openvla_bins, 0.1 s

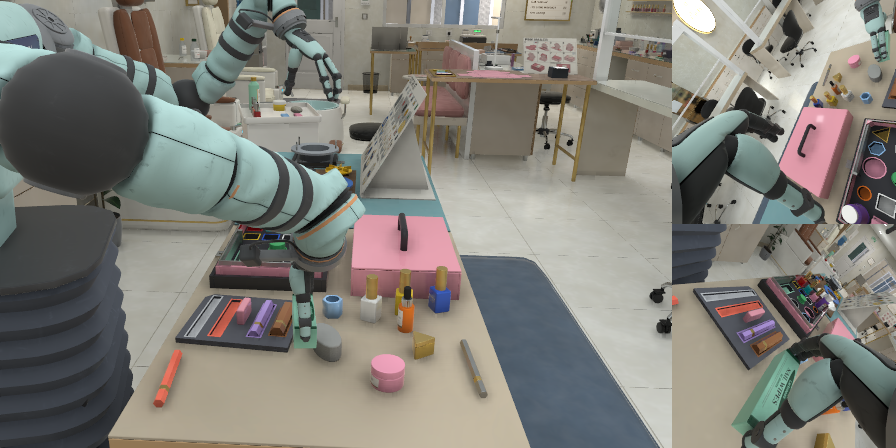R -42 117 771, -3 94 34, -9 -34 93, 81, tips 13 -13 101, 18 95 101, 3 94 105. L -49 -240 1084, -2 94 35, -84 -20 50, 81, tips 13 10 103, 18 -89 104, 3 -90 105. Base. Camera 466, 2 -94 -35

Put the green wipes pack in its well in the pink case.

122 122 144 128 129 131 255 128 128 128 128 128 128 128 128 128 128 128 128 128 128 128 255 128 128 128 128 128 128 128 128 128 128 128 128
